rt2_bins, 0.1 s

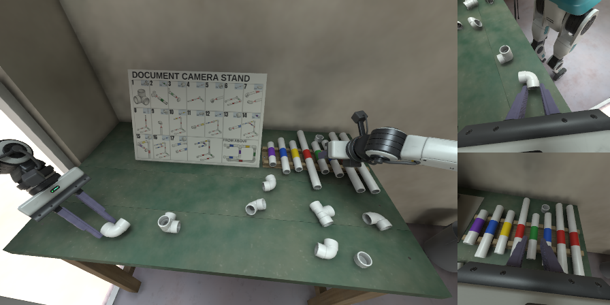R 542 -445 77, 62 -17 -77, -26 -96 0, 36. L 423 285 46, -31 -47 -82, -83 55 0, 32. Base. Head -10 44. Camera 151 -14 536, 71 -13 -69, -17 -98 0

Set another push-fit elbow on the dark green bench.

0 128 128 128 128 128 128 184 127 117 136 127 128 132 255 128 128 128 128 128
